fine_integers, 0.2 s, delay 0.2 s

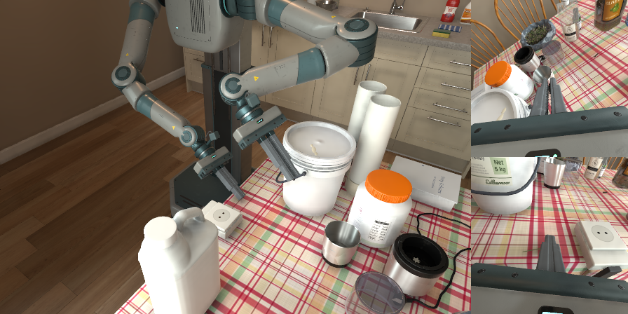R 449 442 16, 14 85 -51, 99 -16 1, 0. L 507 629 231, 14 76 -63, 90 -36 -24, 6. Camera 1093 853 736, -67 -45 -59, -55 83 0
44922,44221,1646,-17336,-14886,-9942,0,50690,62933,23068,-20324,-12171,-7472,600

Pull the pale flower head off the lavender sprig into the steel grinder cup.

44999,44149,1510,-17393,-14904,-9938,0,51370,70263,21948,-17598,-15401,-6769,387
